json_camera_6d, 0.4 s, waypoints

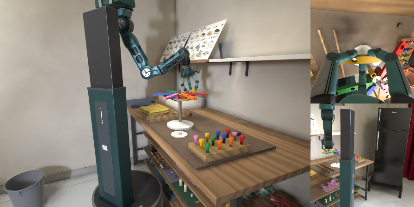R 239 -89 1190, 20 98 -4, -18 0 -98, 33, tips 0 -23 152, 21 12 152, -23 13 152. Base. Camera 401, -3 -98 -21
{"arm": {"position": [0.239, -0.089, 1.190], "rotation": [0.963, -0.204, -0.175, -0.179, -0.003, -0.984], "gripper": 0.033, "thumb": [0.000, -0.023, 0.152], "index": [0.021, 0.012, 0.152], "middle": [-0.023, 0.013, 0.152]}, "base": [0.000, 0.000, 0.000]}

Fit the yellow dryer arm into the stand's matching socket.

{"arm": {"position": [0.216, -0.117, 1.150], "rotation": [0.720, 0.029, -0.693, -0.692, 0.097, -0.715], "gripper": 0.032, "thumb": [0.000, -0.024, 0.152], "index": [0.020, 0.012, 0.152], "middle": [-0.021, 0.012, 0.151]}, "base": [-0.001, 0.000, -0.001]}
